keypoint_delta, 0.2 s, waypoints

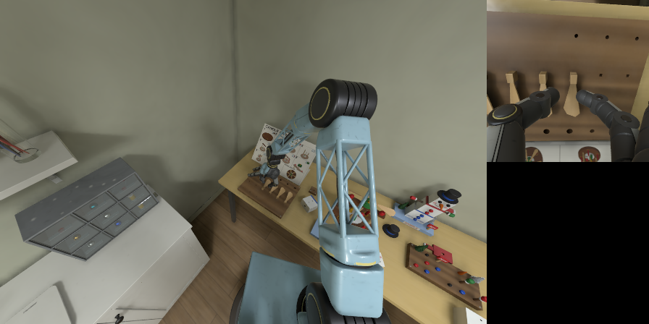R 153 872 618, -6 100 0, -78 -5 63, 24, tips 0 -24 176, 30 122 159, 0 22 178, -30 125 157. Base. Camera 1758, 0 74 68, 100 0 0

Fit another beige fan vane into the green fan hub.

R488523503502501501494499505t500500500i500504496m500501500r500500500 B500500500
